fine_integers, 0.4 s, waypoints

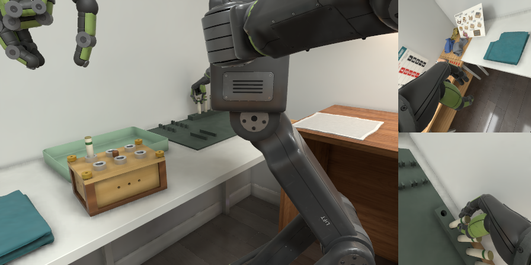R 332 -750 859, -1 0 -100, 99 -10 -1, 11, tips 15 34 125, 23 59 125, 7 59 125, -10 40 59, -21 39 54. L 203 478 1178, 1 1 -100, -94 -34 -1, 34, tips 15 -22 125, 24 -71 125, 6 -71 125, -10 -40 66, -21 -39 59. Base. Camera -26 768 1192, 22 -92 -31, -97 -22 -3
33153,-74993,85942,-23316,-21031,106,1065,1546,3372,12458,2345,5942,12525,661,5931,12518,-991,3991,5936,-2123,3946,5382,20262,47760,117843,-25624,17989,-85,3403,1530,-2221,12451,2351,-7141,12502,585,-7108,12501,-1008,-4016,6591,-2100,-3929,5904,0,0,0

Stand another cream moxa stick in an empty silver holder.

33341,-74828,85941,-23168,-21227,78,0,1546,4472,12158,2287,5480,12361,633,5380,12274,-996,4089,5714,-2154,4126,5151,20252,47806,117826,-25626,17991,-90,3461,1586,-2271,12480,2352,-7159,12500,572,-7135,12460,-1017,-4036,6558,-2132,-3929,5867,-2,22,4
